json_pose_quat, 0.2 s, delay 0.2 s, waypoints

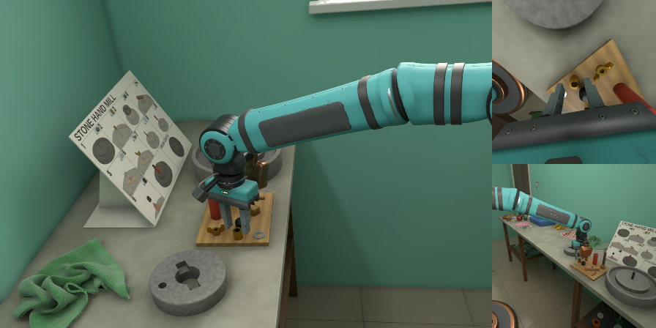R 730 -30 48, 0 0 -100, 99 -17 0, 38. Camera 305 755 736, 38 -77 -51, -92 -38 -10
{"arm": {"position": [0.730, -0.030, 0.048], "rotation": [0.001, -0.766, -0.643, 0.000], "gripper": 0.038}}

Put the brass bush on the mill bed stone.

{"arm": {"position": [0.730, -0.030, 0.032]}}
